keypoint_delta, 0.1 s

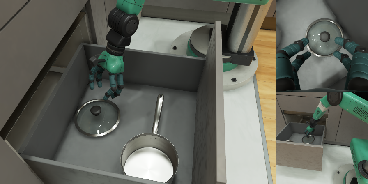R -131 636 553, -32 89 -33, -72 0 70, 56, tips 18 -36 146, 18 36 146, -18 36 146, -18 -36 146. Camera 777, -1 76 65, 100 1 0

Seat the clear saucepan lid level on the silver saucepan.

R500524500503499497497499503t500500500i500500500m500500500r500500500
